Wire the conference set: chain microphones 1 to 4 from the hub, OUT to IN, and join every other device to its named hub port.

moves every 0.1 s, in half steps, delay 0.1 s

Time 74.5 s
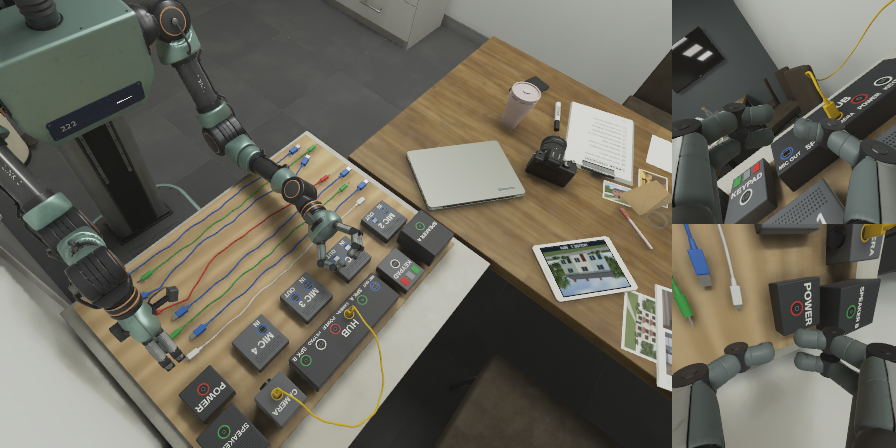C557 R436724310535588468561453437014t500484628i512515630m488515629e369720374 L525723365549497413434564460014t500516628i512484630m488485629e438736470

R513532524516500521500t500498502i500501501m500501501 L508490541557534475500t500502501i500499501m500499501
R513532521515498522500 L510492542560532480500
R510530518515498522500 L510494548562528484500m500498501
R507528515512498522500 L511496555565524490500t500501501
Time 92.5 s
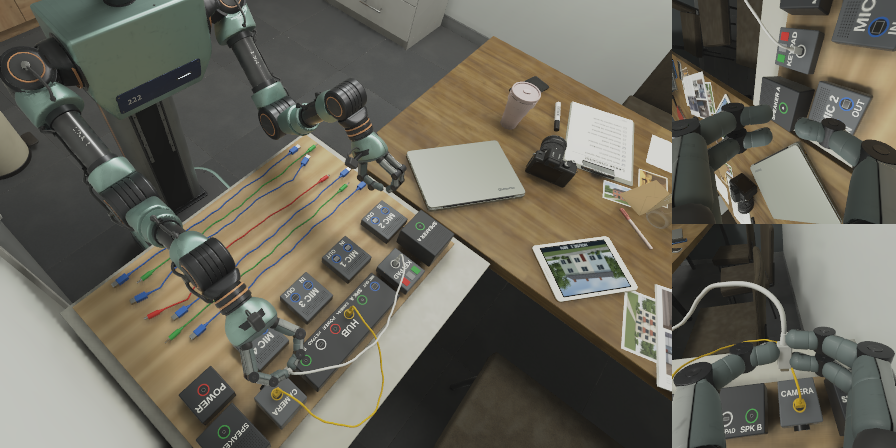C557 R494695295562543434427500431006t500488629i512509629m488512630e406700385 L546708405548575454438566543018t500518629i512483630m488483630e478720473

L499512504511518497500
hold
hold
hold
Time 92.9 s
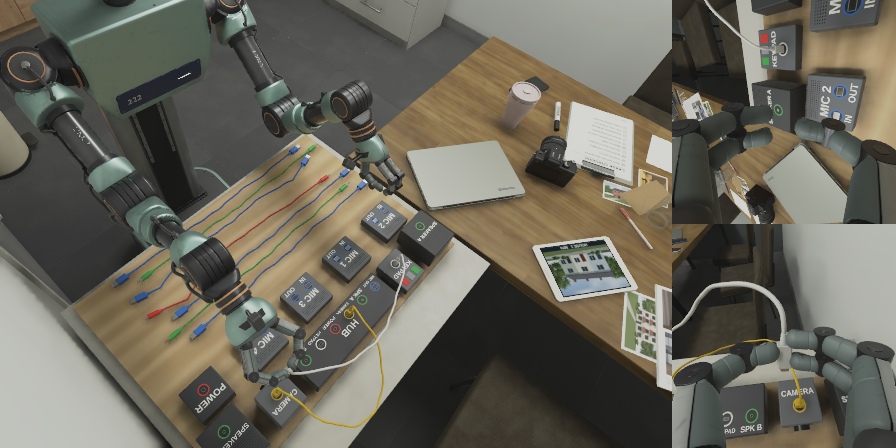C557 R494695295562543434427500431006t500488629i512509629m488512630e406700386 L546711406543578455447563557018t500518629i512483630m488483630e480720475

hold
B500499501
B498493511
B494481528
B491468546
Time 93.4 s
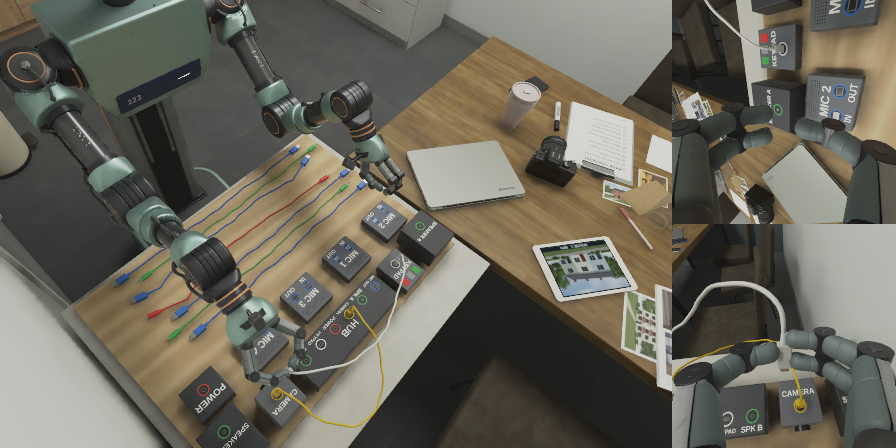C557 R497696296563543436429500430006t500488629i512509629m488512630e406700385 L546712408544578456446562556018t500518629i512483630m488483630e478720476

B489459558
B489458560
B490462554
B492472541
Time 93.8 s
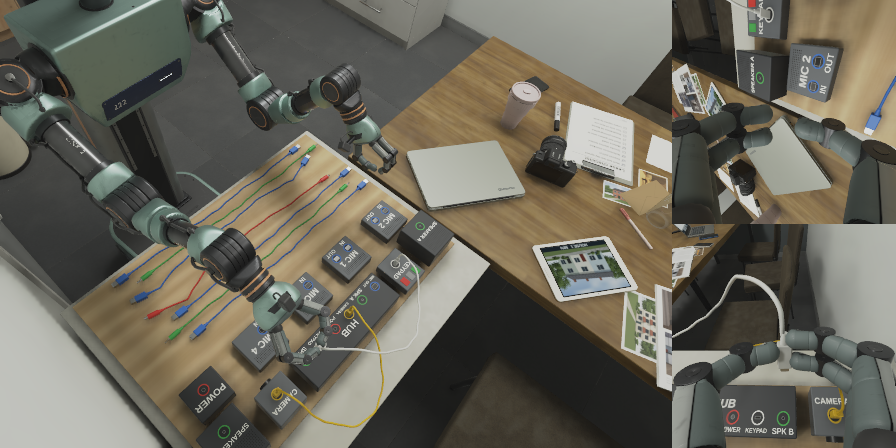C557 R509695306571543445439500421006t500488629i512509629m488512630e408701382 L542711424550578462439563548018t500518629i512483630m488483630e467720482

B496487521
hold
hold
hold
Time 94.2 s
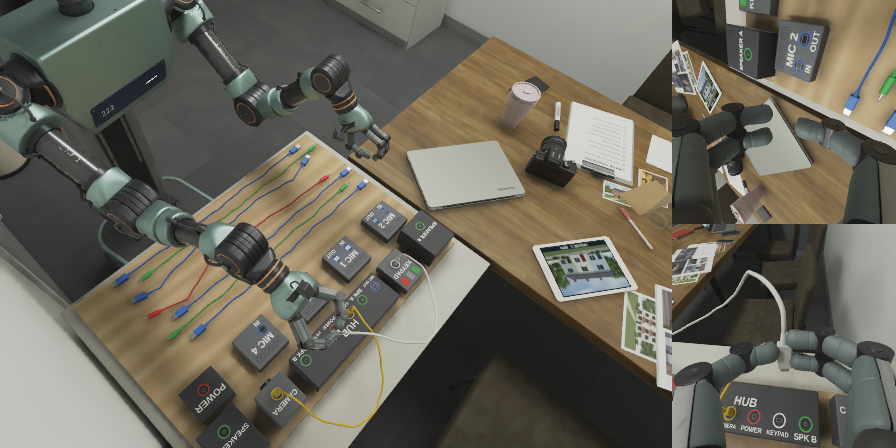C557 R516695313575543451445500416006t500488629i512509629m488512630e409700381 L541711433553578466435563543018t500518629i512483630m488483630e461720485

hold
hold
hold
L498498501
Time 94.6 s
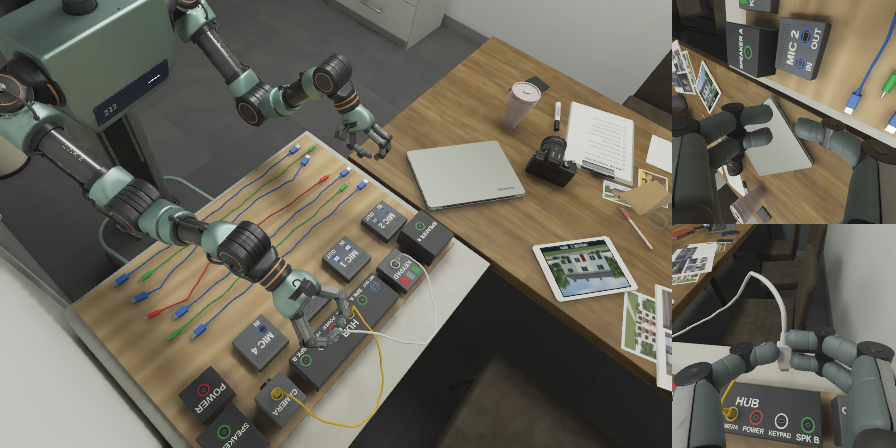C557 R516695313575543450445500416006t500488629i512509629m488512630e409700381 L541711433552578466435563543018t500518629i512483630m488483630e461720485

hold
hold
hold
R501508502493486497500
R504522502487472494500
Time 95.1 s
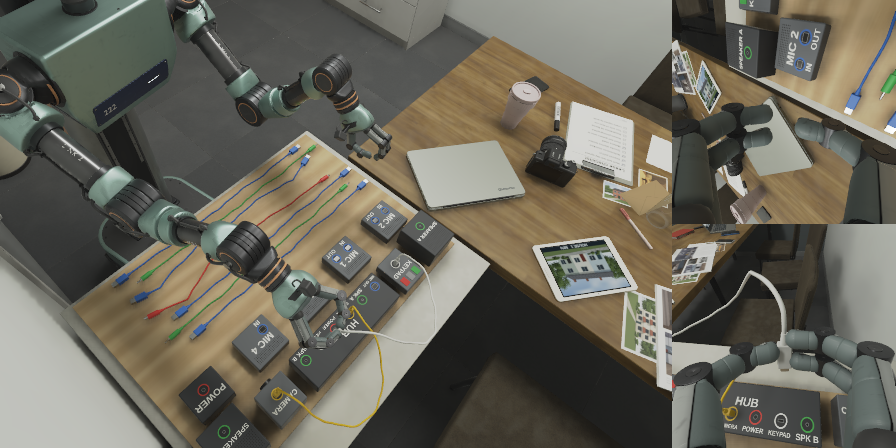C557 R516695313575543450445500416006t500488629i512509629m488512630e409700381 L541711433552578466435563543018t500518629i512483630m488483630e461720484

R501534502480464487500
R497538507473464477500
R492540513471474467500
R490538514473484463500
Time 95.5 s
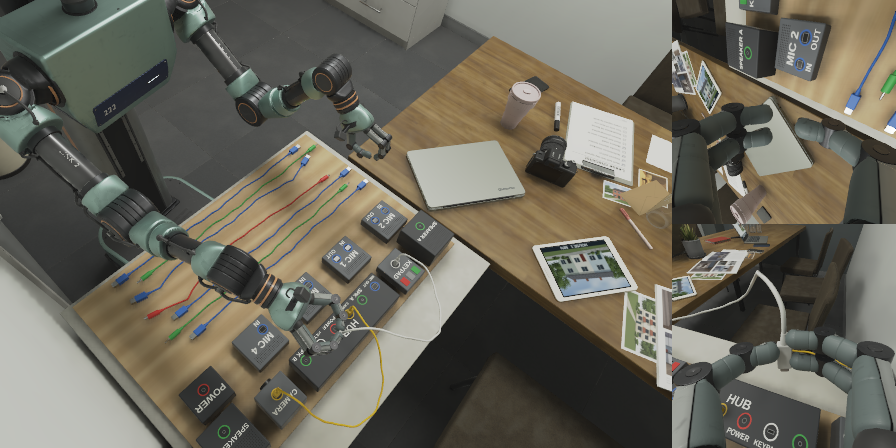C557 R517701314588530464465492407006t500488629i512509629m488512630e403708378 L541711433552578466435563543018t500518629i512483630m488483630e461720484

R489532512480498465500
R489522509487508473500
R493518512492512477500
R494514513495510477500
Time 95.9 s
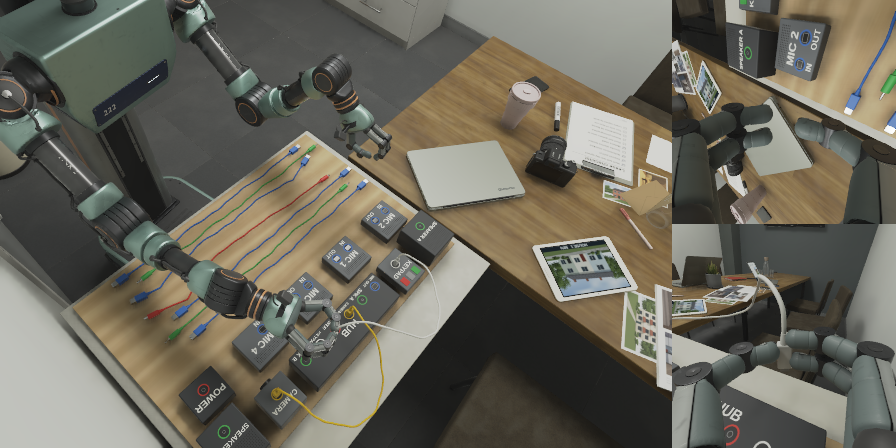C557 R516708316593504465465486407006t500488629i512509629m488512630e396718381 L541711433552578466435563543018t500518629i512483630m488483630e461720484

R493524512497518478500
R489532512503532479500
R486538519508538483500
R487528520508532490500
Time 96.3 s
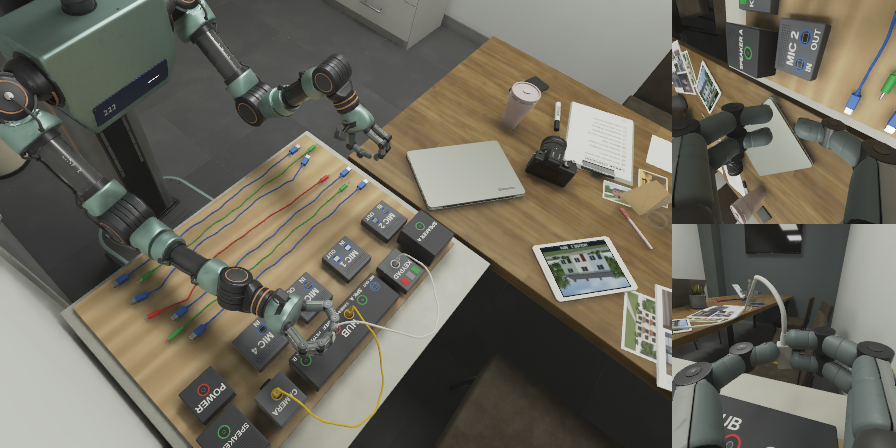C557 R514714318585489449448493415006t500488629i512509629m488512630e396723391 L541711433552578466435563543018t500518629i512483630m488483630e461720484

R488524515509524499500
R489522509511520505500
R489530509513516508500
R491538511510512512500
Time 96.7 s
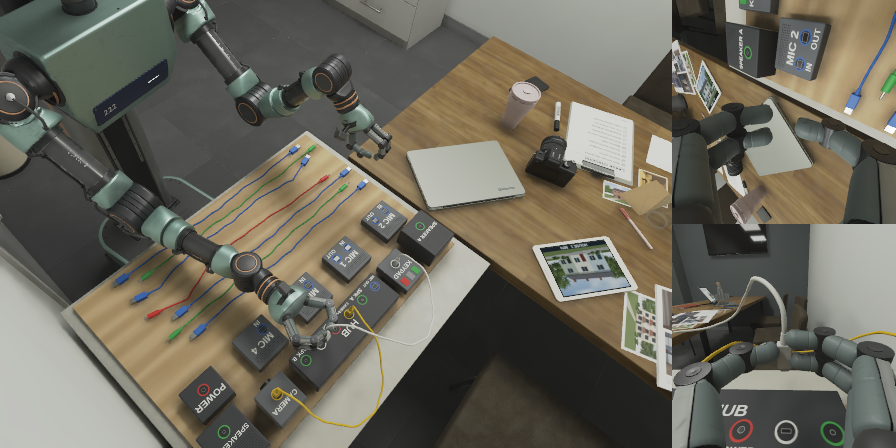C557 R512720320575492434434498425006t500488629i512509629m488512630e398724397 L541711433552578466435563543018t500518629i512483630m488483630e461720484

R491544511510506515500
R493542507507500514500
R493532504505498511500
hold
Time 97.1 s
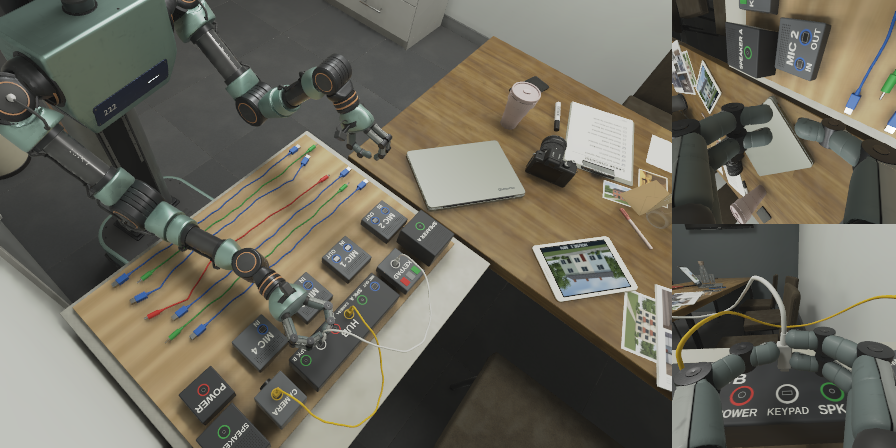C557 R511729322573503432432497427006t500488629i512509629m488512630e398725399 L541711433552578466435563543018t500518629i512483630m488483630e461720484

hold
R497496499
hold
hold
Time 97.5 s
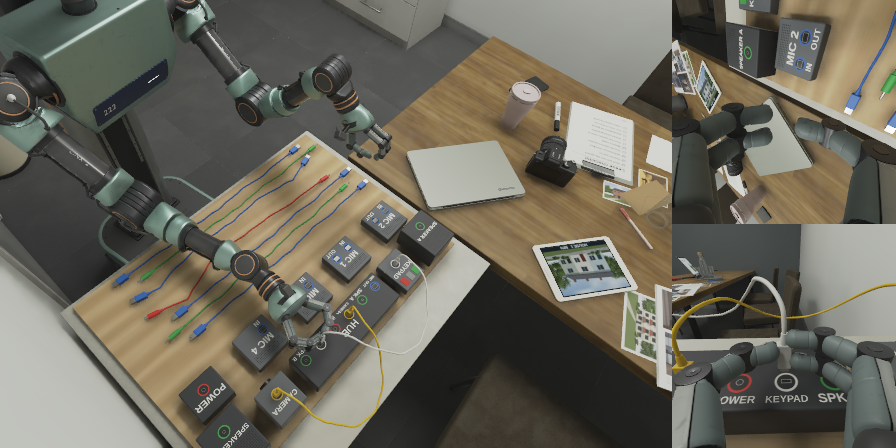C557 R511731322573505432432496427006t500488629i512509629m488512630e397725399 L541711433552578466435563543018t500518629i512483630m488483630e461720484

hold
hold
hold
R497506499t500514491i500490495m500487493
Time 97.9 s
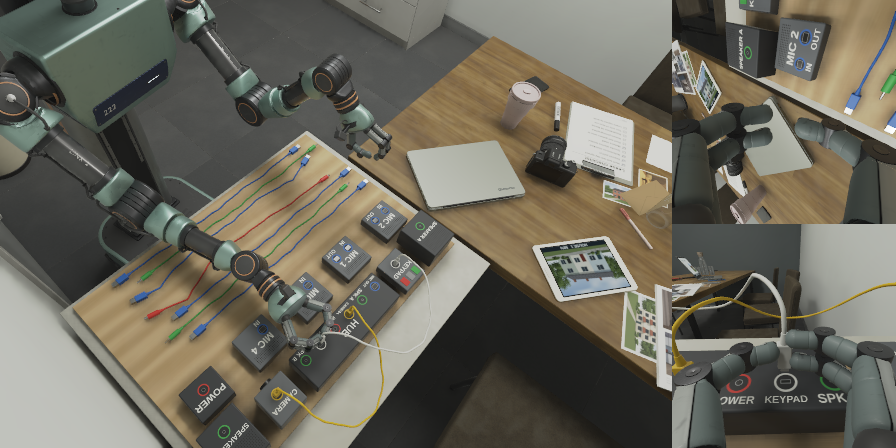C557 R511731321573505432432496427006t500488629i512509629m488512630e397725399 L541711433552578466435563543018t500518629i512483630m488483630e461720484

R496516501t500517489i500488493m500485492
R496516501i500487493
R497508502t500517488m500484491
R498504501t500517488
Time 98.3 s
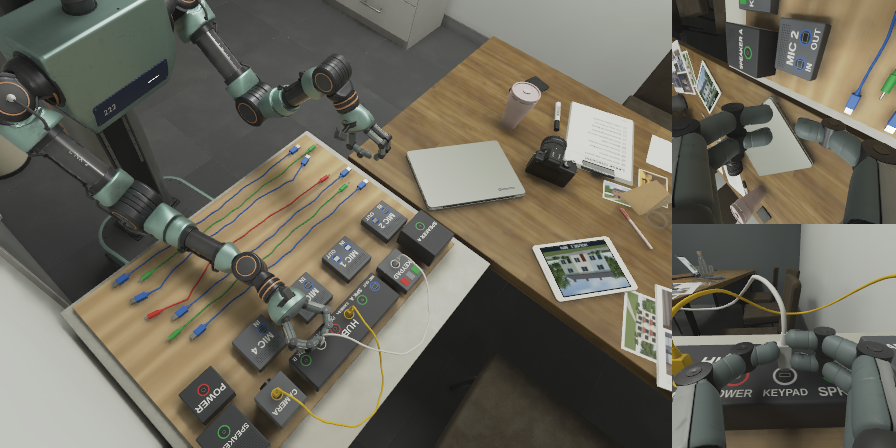C557 R511734321573505432432496427006t500488629i512509629m488512630e397725398 L541711433552578466435563543018t500518629i512483630m488483630e461720484

R498506501
R497506499
R496508501501500502500
R496508501
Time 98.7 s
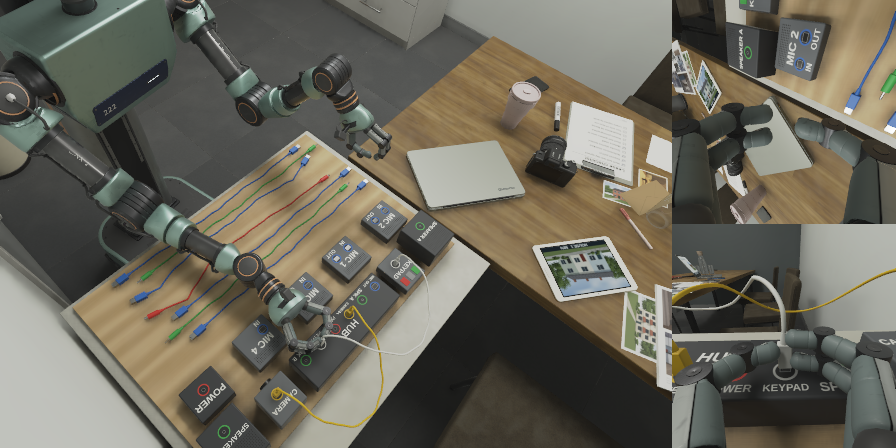C557 R511736321573505432432496427005t500488629i512509629m488512630e397725398 L541711433553578466435563543018t500518629i512483630m488483630e461720484

hold
hold
hold
R497512502502500499500
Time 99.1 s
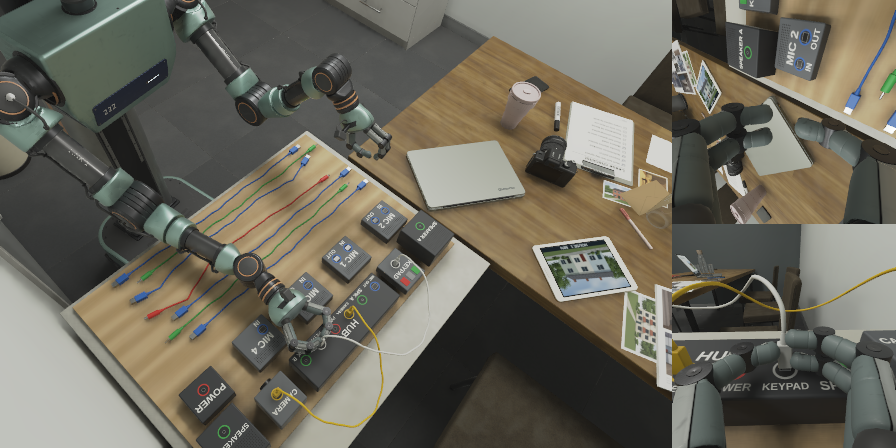C557 R511736321573505432432496427005t500488629i512509629m488512630e398724398 L541711433552578466435563543018t500518629i512483630m488483630e461720484

R495518503503500498500
R495522503504500499500
R495524503505500504500
R493528504
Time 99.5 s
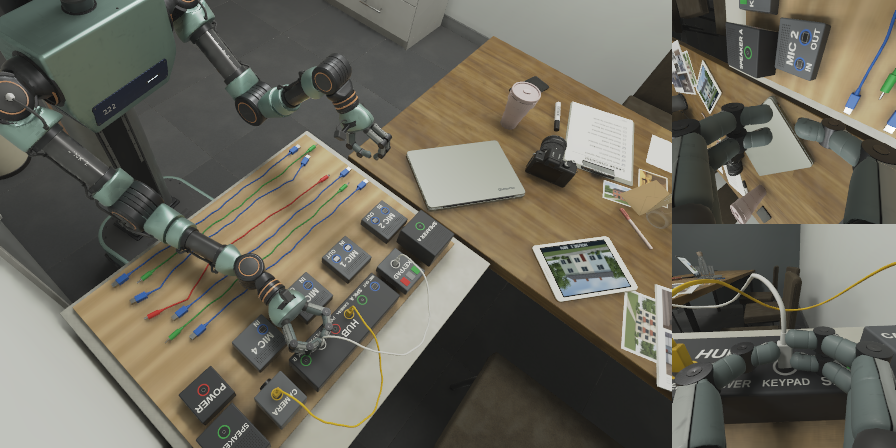C557 R511737321573505432432497427005t500488629i512509630m488512630e398724397 L541711433553578466435563543018t500518629i512483630m488483630e461720484

R493532504503500505500
R493534504
hold
R492534503505500504500
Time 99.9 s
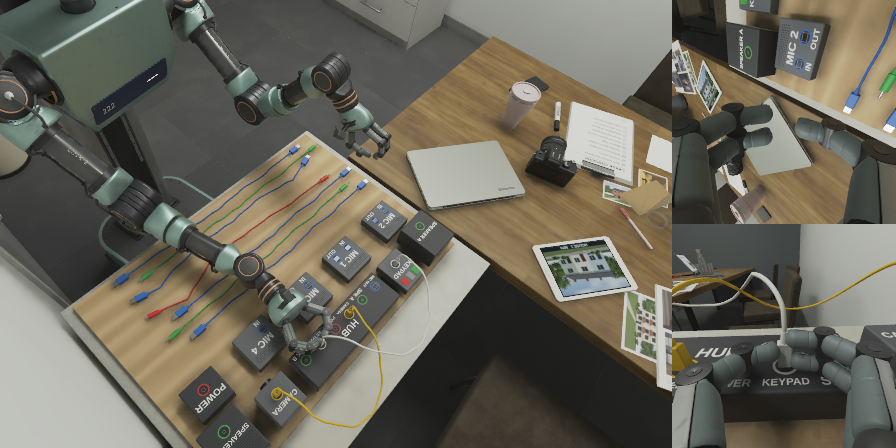C557 R511737321573506432432497427005t500488629i512509630m488512631e398724397 L540711433553578466435563543018t500518629i512483630m488483630e461719484

hold
hold
R492534503502500503500
hold
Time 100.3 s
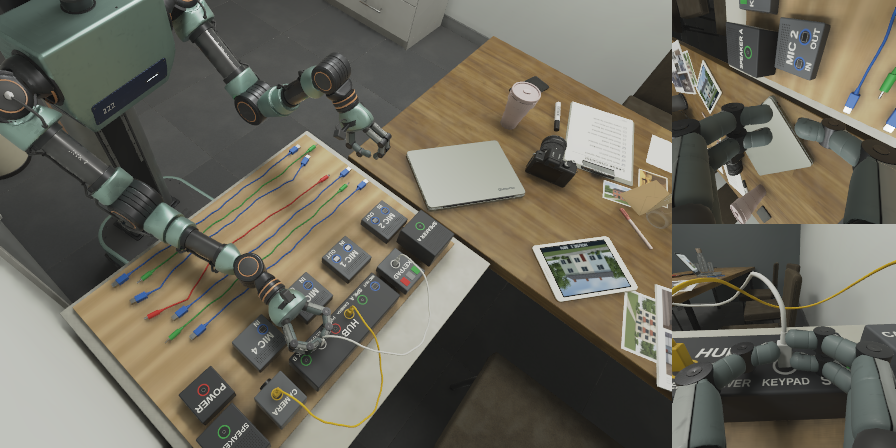C557 R511737322573507432432498427005t500488629i512509629m488512631e398724397 L540711433553578466435563543018t500518629i512483630m488483630e461719484

hold
R492526503501500502500
R494518502500500500500
R494508502499500498500
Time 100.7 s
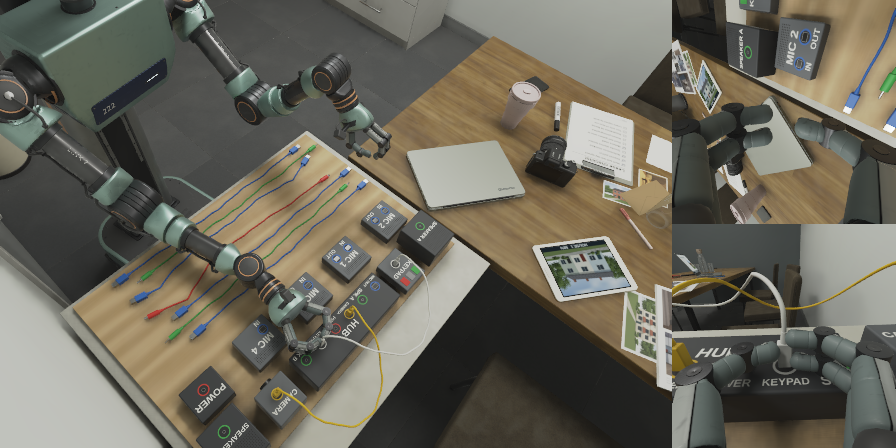C557 R511737321573506432432497427005t500488629i512509630m488512630e398724397 L541711433553578466435563543018t500518629i512483630m488483630e461719484

R494502502499500498500i500486492
R496500501t500512492i500491495m500488494
R496498501499500498500t500502497i500500499m500497498
Rt500495500i500507501m500504500
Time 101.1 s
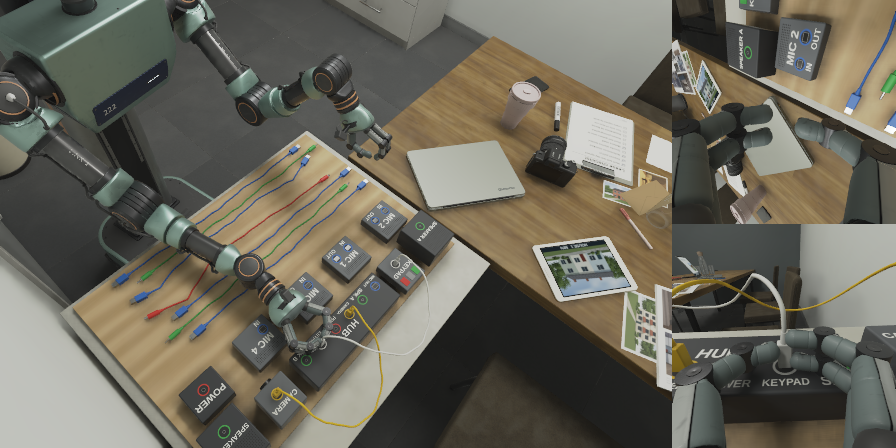C557 R511737321573505432432498427006t500488629i512509630m488512631e398725398 L541711433552578466435563543018t500518629i512483630m488483630e461720484

Rt500494501i500508501m500505500
Rt500494501i500508501m500505500
R495494503t500497500
R490492507t500499500i500501500m500503500
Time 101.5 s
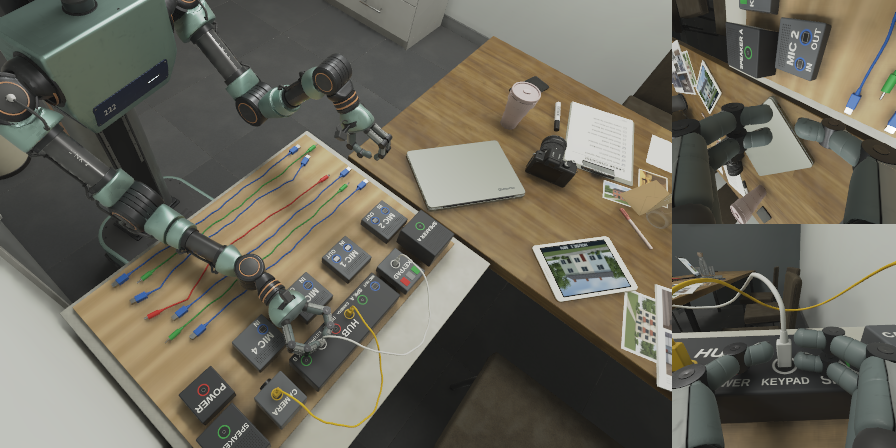C557 R511737321573505432432498427018t500482629i512517630m488517630e398725398 L541711433552578466435563543018t500518629i512483630m488483630e461720484

R486490512m500501500
R482488517t500501500i500499500m500499500
R477480520497500499500
R467450522483504497500
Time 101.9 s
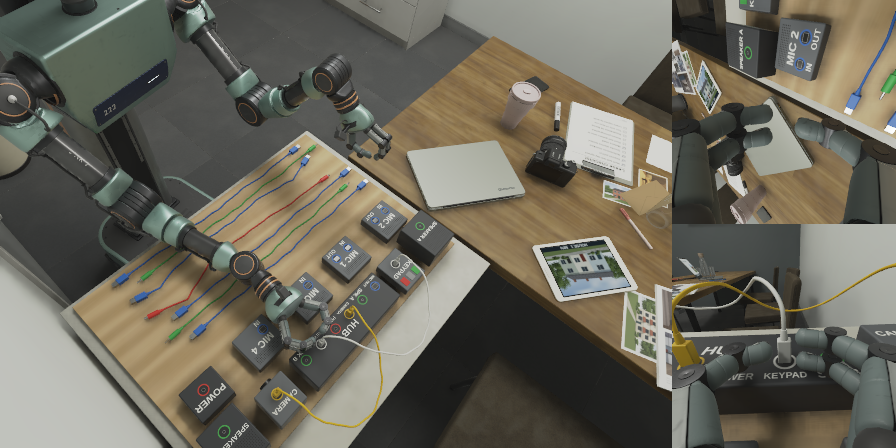C557 R508736324573505432432498427019t500482629i512517630m488518630e395727400 L541711433552578466435563543018t500518629i512483630m488483630e461720484

R459420525466506496500
R458414520452500500500
R460428512445490507500
R464446504444482517500
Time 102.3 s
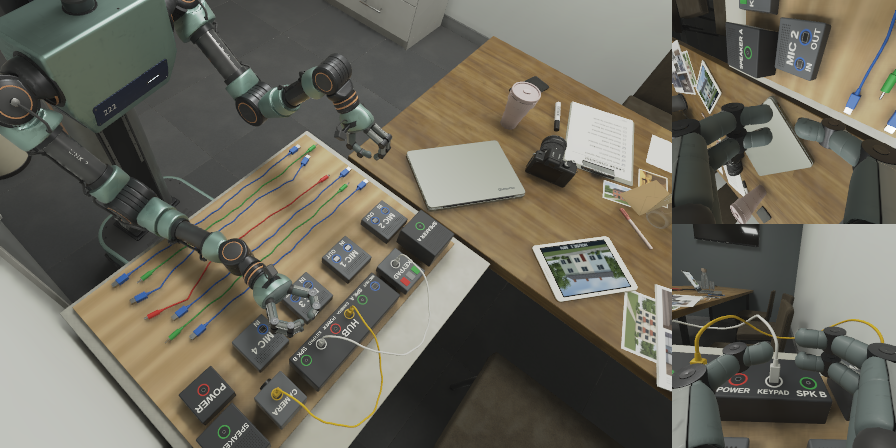C557 R501722328573488433432480430018t500482629i512517630m488517630e390732406 L541711433552578466435563543018t500518629i512483630m488483630e461720484

R468458502444474525500
R472464502448470530500
R475470502449466536500
R479474502456466539500
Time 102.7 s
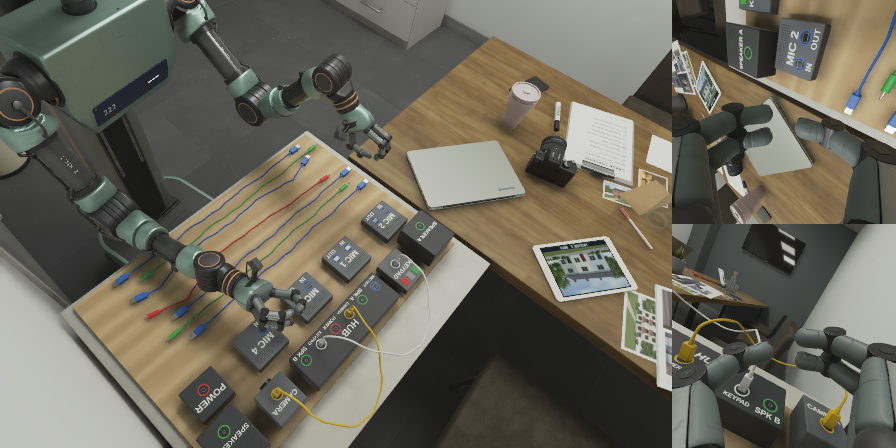C557 R496714329587480454452443434018t500482629i512517630m488517630e380737400 L541711433552578466435563543018t500518629i512483630m488483630e461720484

R481478500458466542500
R484478501459466546500
R484480501461468547500
R481480503466472551500
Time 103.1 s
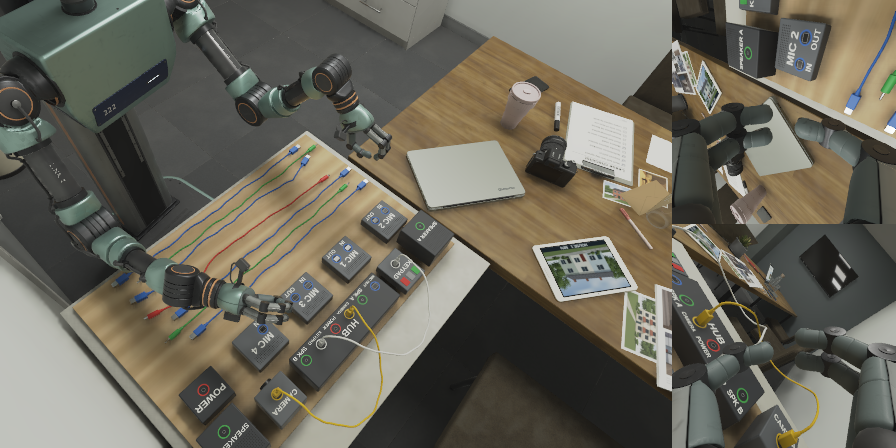C557 R492711329598502482493414450018t500482629i512517630m488517630e372733383 L541711433552578466435563543018t500518629i512483630m488483630e461720484

R479478504468476557500
R476476507472484559500
R471476507475490564500
R466480510481502565500
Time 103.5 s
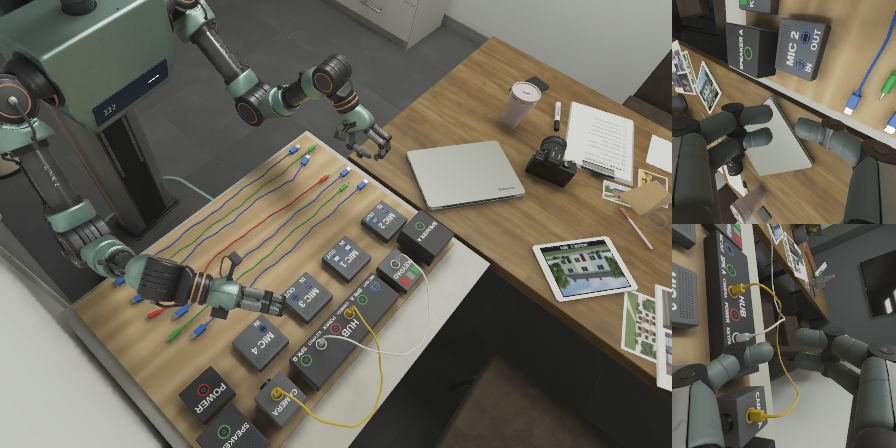C557 R488708330594534490529410469018t500482629i512517630m488517630e375728375 L541711433553578466435563543018t500518629i512483630m488483630e461720484

R461484514487516564500
R459494515491528556500
R463506513497534547500
R470518513501534538500
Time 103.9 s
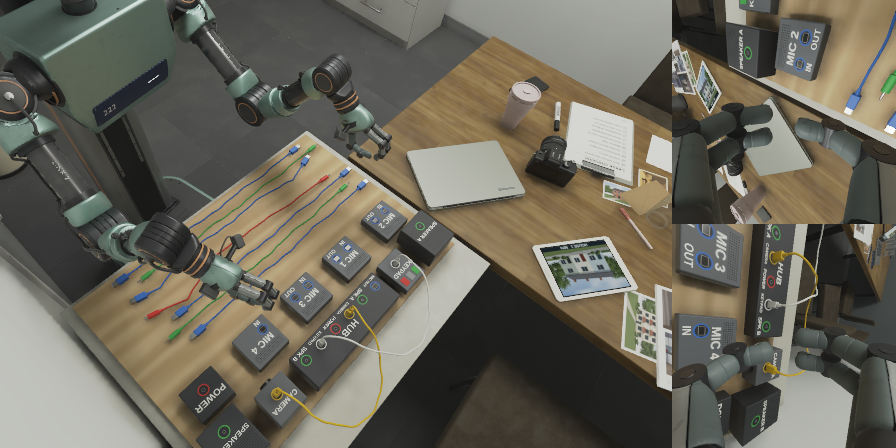C557 R480706331570567476560426470018t500482629i512517630m488517630e388721376 L541711433552578466435563543018t500518629i512483630m488483630e461720484

R481526510503528527500
R490524507502518518500
hold
hold
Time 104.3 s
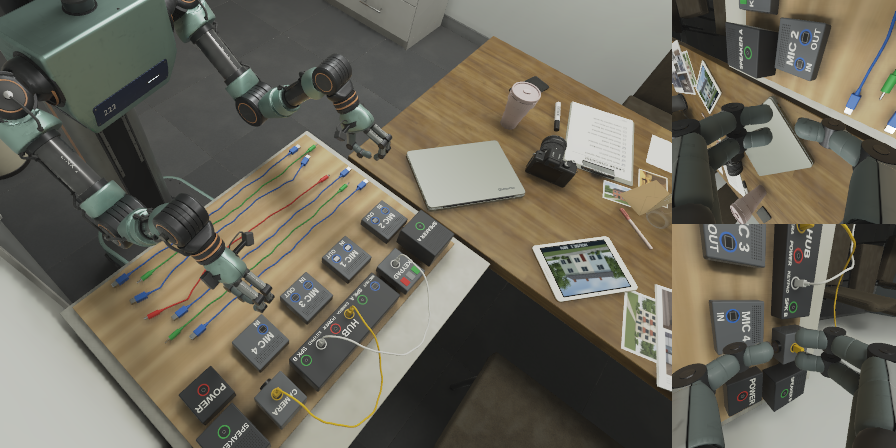C557 R476711332553578466566437458018t500482629i512517630m488517630e396719384 L541711433552578466435563543018t500518629i512483630m488483630e461720484

R498498501500502500500
hold
R498498501500500500500
hold
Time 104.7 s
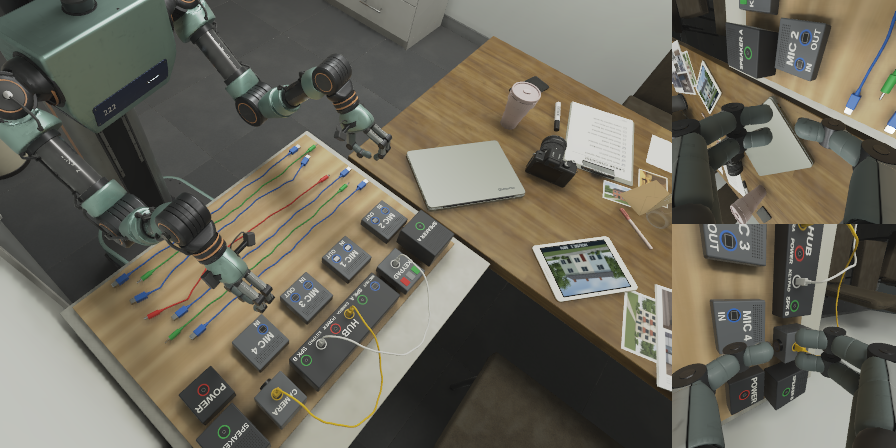C557 R476711332552578466566438458018t500482629i512517630m488517630e397719384 L541711433552578466435563543018t500518629i512483630m488483630e461720484

hold
B494501495
B481502483
B464504468
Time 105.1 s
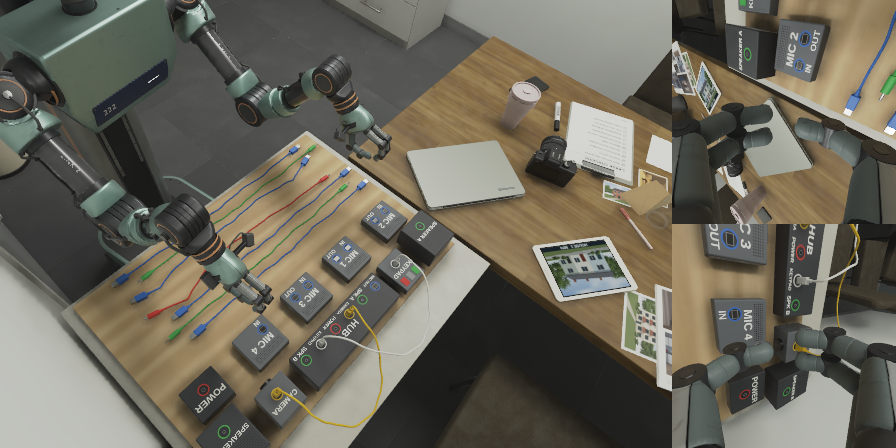C557 R475712332552578466566438457018t500482629i512517630m488517630e396719384 L540712432552578466435562544018t500518629i512483630m488483630e461720485

B452505458
B448506456
B454505462
B468504472
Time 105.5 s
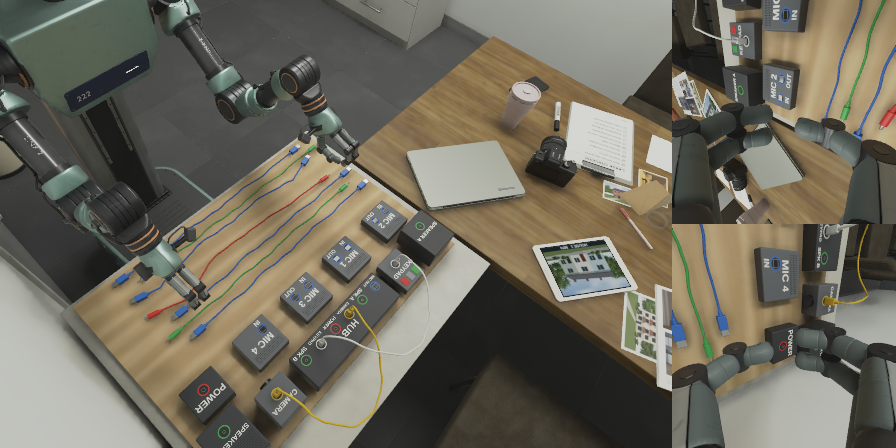C557 R438710334548578459559437450018t500482629i512517630m488517630e367719396 L515710425548578459442563551018t500518629i512483630m488483630e444720486

B486502487
hold
hold
hold
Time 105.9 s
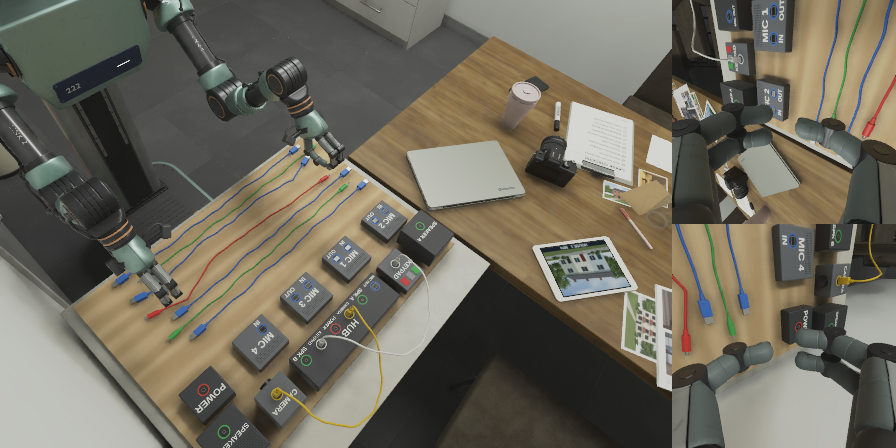C557 R433711334546578458558438448018t500482629i512517630m488517630e362719398 L513712423546578458443562553018t500518629i512483630m488483630e442719487

hold
hold
hold
hold
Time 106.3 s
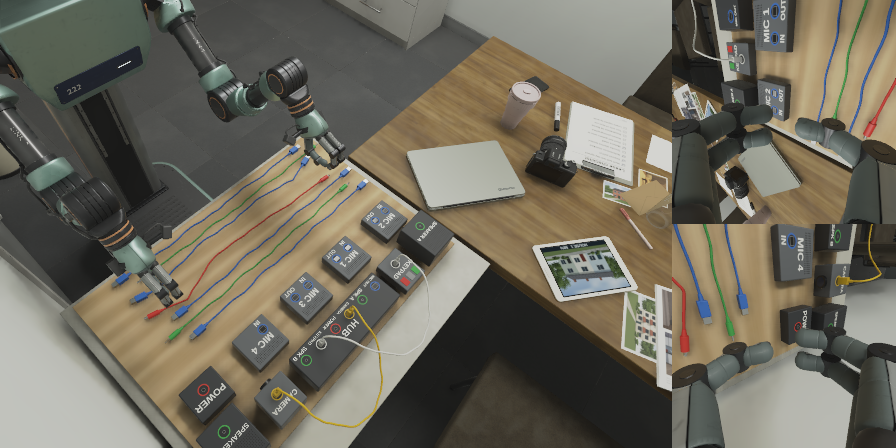C557 R433711334547578458558437448018t500482629i512517630m488517630e362719398 L512711423547578458443563553018t500518629i512483630m488483630e442720487

hold
hold
hold
R492528497507502510500t500498500i500501500m500502500 L512526519510498505500t500502500i500499500m500499500
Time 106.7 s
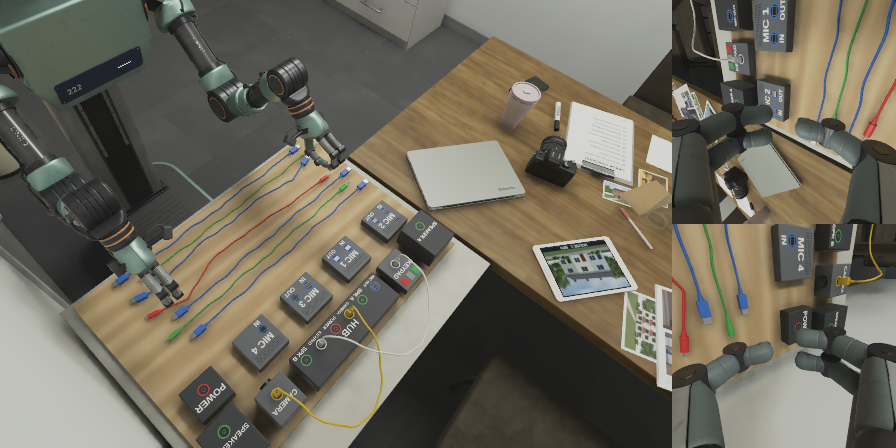C557 R433711334546578458558438448018t500482629i512517630m488517630e362719398 L512711423546578458443563553018t500518629i512483630m488483630e442720487

R485562489513504523500 L528556534521494511500
R484588485524506538500 L540584544537492523500
R485588487530506545500 L542588543545490532500
R488576490530506545500 L534580534545492535500
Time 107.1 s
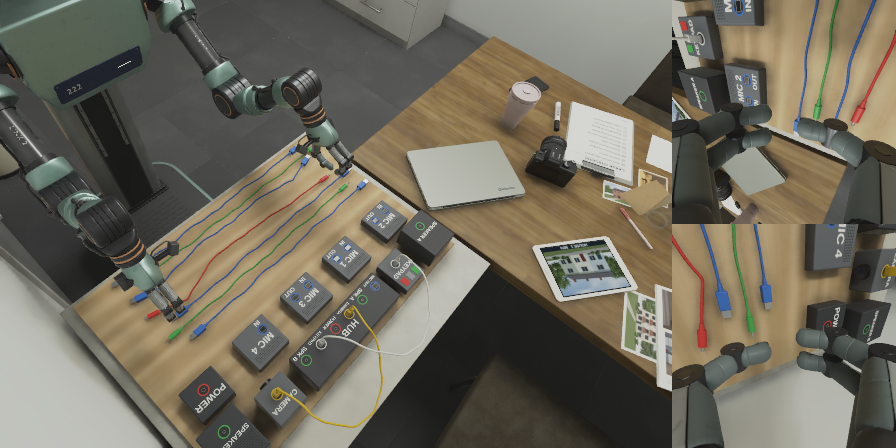C557 R430725332530590467567456440021t500480629i512518630m488519630e363717396 L518724430538589475434545560021t500520629i512482630m488482630e445718488

R490564492528504542500 L523568525539496534500
R493552495522502536500 L515554516533498530500
R494542497517500531500 L508544512527500524500
R497534500513498523500 L504534507519500518500
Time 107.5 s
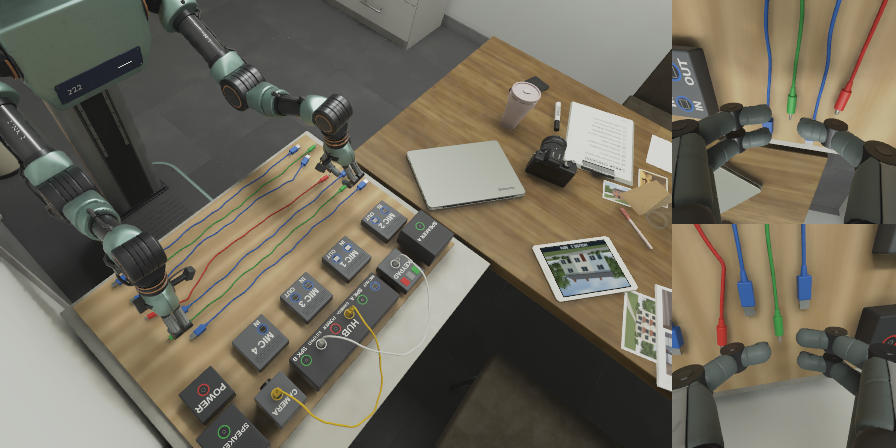C557 R428738330502599484573488433021t500480629i512518630m488519630e370705391 L523738435517599501426512566021t500520629i512482630m488482630e453705484

R499528501509498516500 L501528504514500512500
R499516501505500509500 L500516503507500507500
R497506503503500503500
R497498503 L497498503
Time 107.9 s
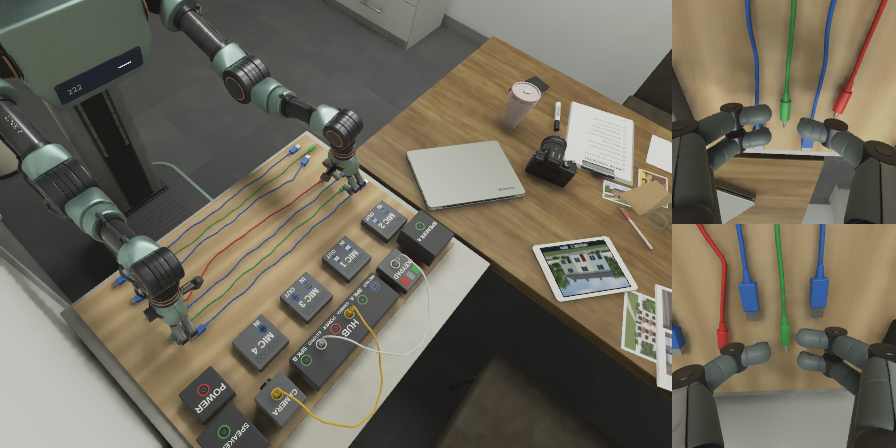C557 R428743330491599490574500433021t500480629i512518630m488519630e374696389 L523743436508599510425500566021t500520629i512482630m488482630e456695481

hold
hold
R495514494 L499514501
R488538484 L498538504501502499500
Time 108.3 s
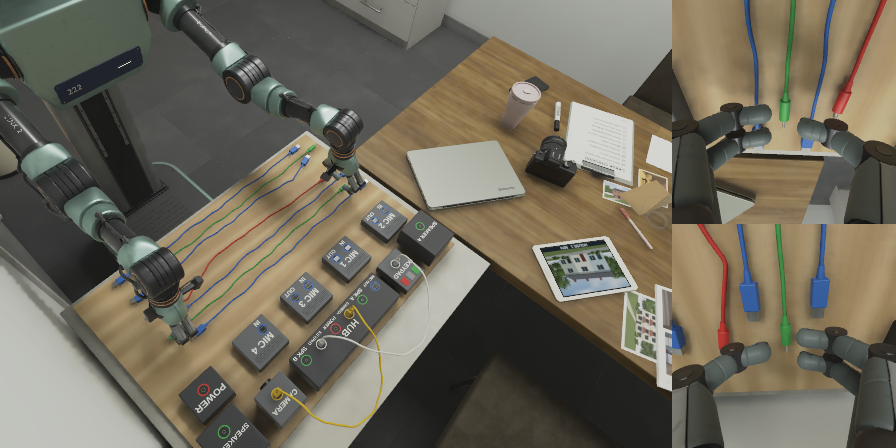C557 R428743330491599490575500433021t500480629i512518630m488519630e374696389 L523743436509599509425500566021t500520629i512482630m488482630e457695481

R487546485 L496540504
R492536494 L497520503
R501518507499500499500 L499506501
R511506517t500502500i500498500m500499500 L497510503t500498500i500501500m500502500
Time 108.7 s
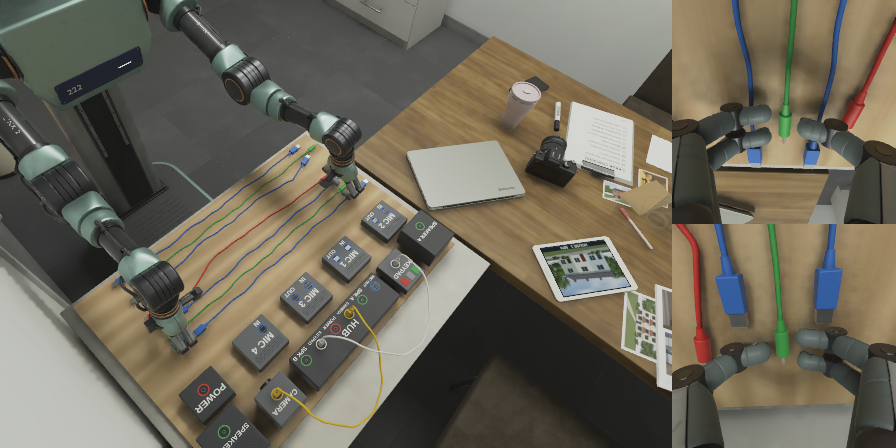C557 R427752328491599491574500433021t500480629i512518630m488519630e373695388 L523750436509599510426500567021t500520629i512482630m488482630e456696481

R512500519t500503499 L496514504t500497499
R504500510t500506497i500496498m500495498 L497512503t500499500m500501500
R497500503t500509496i500494497m500493497 L497506503t500496500i500505500m500505500
R496500501t500511495i500491496m500491496 L497504503
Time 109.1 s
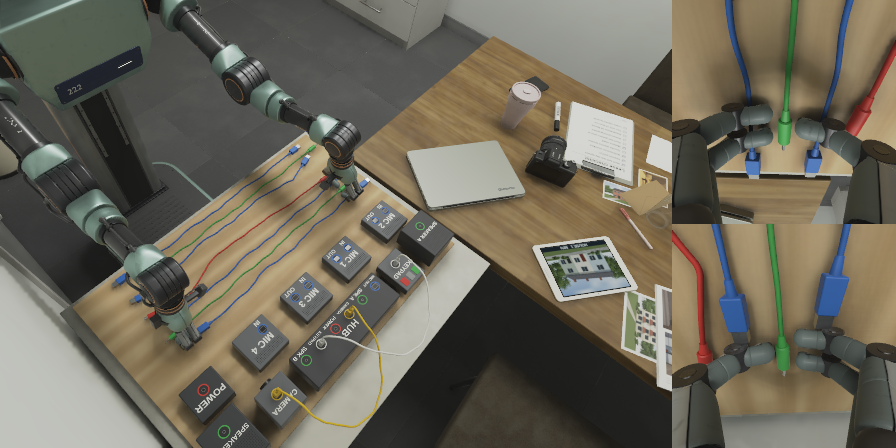C557 R429752330492599490574500433014t500485627i512515629m488516629e374696389 L523752436509599510426500567018t500518629i512483630m488483630e456697481

Rt500509496i500492497m500492497 Lt500496500m500505500
Rt500505498i500495499m500495498 Lt500497500i500504501m500505500
Rt500505499m500495499 Lt500497500i500504501m500505500
Rt500506498i500496499m500494499 Lt500502500i500504501m500501500
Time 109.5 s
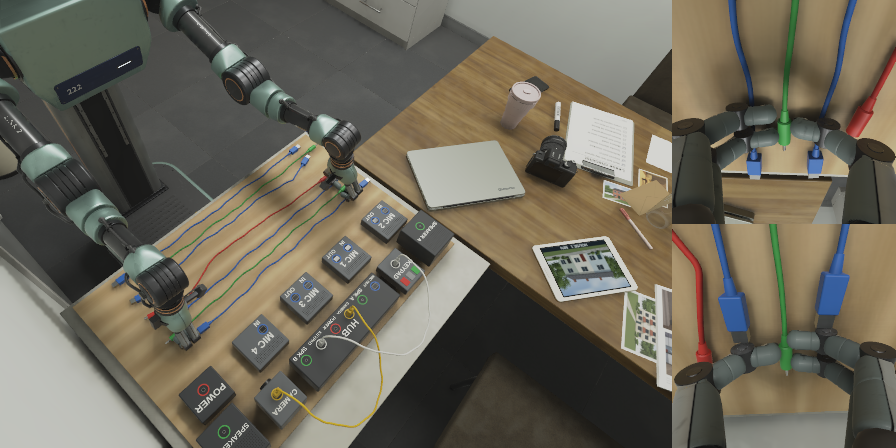C557 R428752330492599490574500433006t500489627i512510628m488513628e374696389 L524752436509599510426501567009t500514629i512486630m488489631e456697481

R497500503t500507497i500495498m500493498 Lt500502500i500505500m500499500
Rt500509495i500493497m500491496 Li500505500
Rt500510495i500492497m500490496 Li500505500
Rt500510494 Li500504501
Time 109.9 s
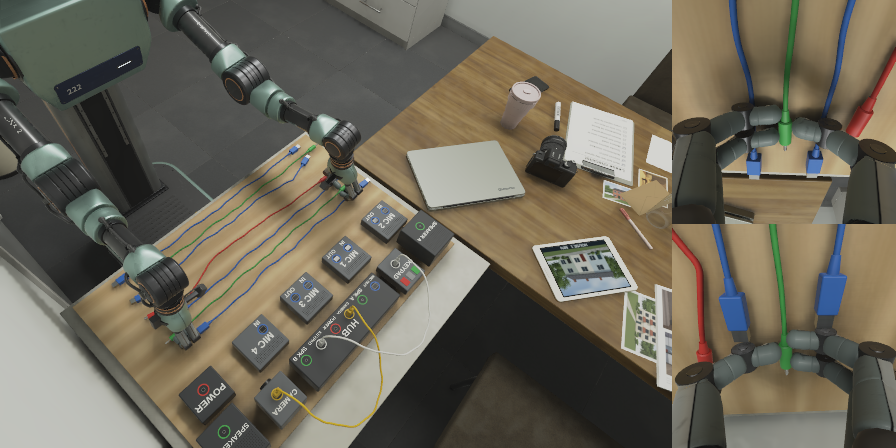C557 R429752330492599490574499433005t500489628i512510629m488513629e374696389 L524752436509599510426501567009t500516630i512490630m488489631e456697481

Ri500492496 Li500504501
Rt500511494 Lt500498499i500500501m500501499
Lt500493497i500503498m500505498
Lt500489494i500507496m500509496
